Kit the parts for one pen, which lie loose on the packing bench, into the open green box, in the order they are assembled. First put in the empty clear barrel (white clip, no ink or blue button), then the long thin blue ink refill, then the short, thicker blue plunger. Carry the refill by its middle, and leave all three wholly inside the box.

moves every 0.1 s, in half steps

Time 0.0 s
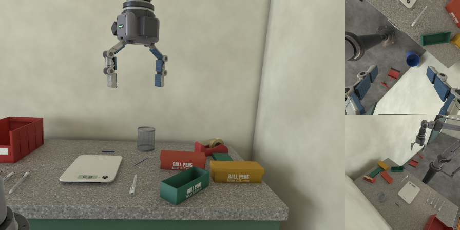C511 R483513378500600500575500566106

R500500500500500500489
R499508510502504501500
R495520526503508503478
R490538547507514505500
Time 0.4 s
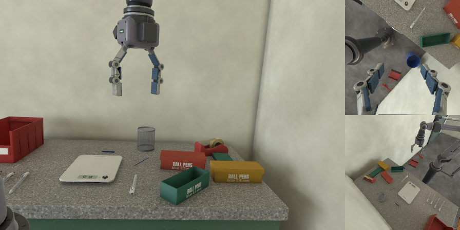C511 R482516382499600502578500562083

R486556565508520507489
R485568573510524508500
R486574576513526507487
R487576574514526507500
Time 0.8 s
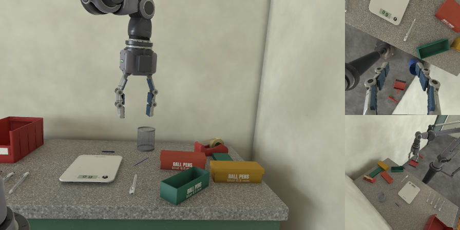C511 R479531398495599510588500547061

R488580570513524507488
R490584564513524507500
R490586560515526505488
R492590554516526503500
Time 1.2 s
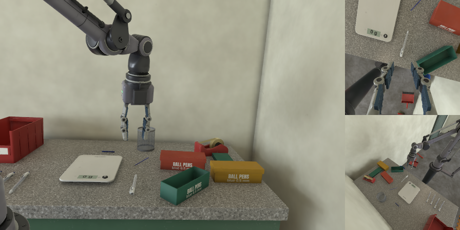C511 R476550411494598521596500530040

R491592550514524503500
R493592544514524503500
R495592539514524503500
R498582529510520501500
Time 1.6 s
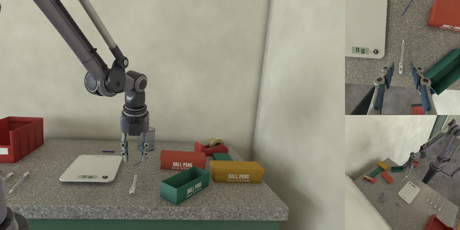C511 R475570421496595532599500512040

R499562521506512502500
R499536510
R499514504
R500502500
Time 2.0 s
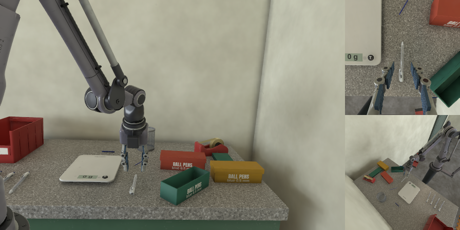C511 R475577423497594533600501508040

hold
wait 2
R499514504500500500493
R499530510500500500486
R497544516
